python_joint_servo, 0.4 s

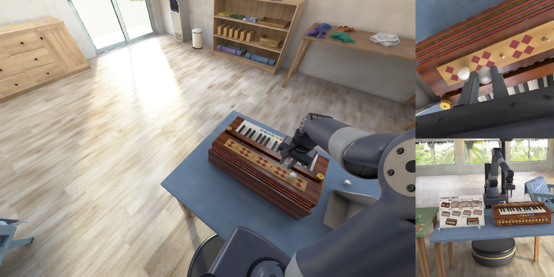R joints -19 26 95 0 59 24, 443 132 227, 0 -1 -100, 9 100 -1, 22. Torso joints 495. Base. Camera 1 200 775, 50 38 -78, 61 -79 0
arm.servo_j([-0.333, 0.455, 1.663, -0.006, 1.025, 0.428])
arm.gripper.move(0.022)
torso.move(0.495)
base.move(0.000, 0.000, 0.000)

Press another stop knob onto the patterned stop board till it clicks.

arm.servo_j([-0.402, 0.534, 1.596, -0.001, 1.009, 0.408])
arm.gripper.move(0.000)
base.move(0.000, 0.000, -0.001)
